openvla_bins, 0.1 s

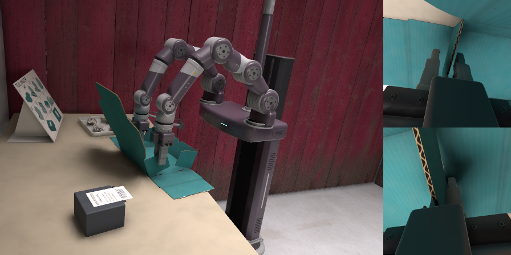R -249 78 1404, -13 95 29, -54 -31 78, 6. L -123 125 1141, -14 95 28, -55 -31 77, 26. Base. Camera 551, 11 -95 -30

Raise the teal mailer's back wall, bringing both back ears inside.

128 128 128 128 128 128 12 128 129 129 128 128 128 70 128 128 128
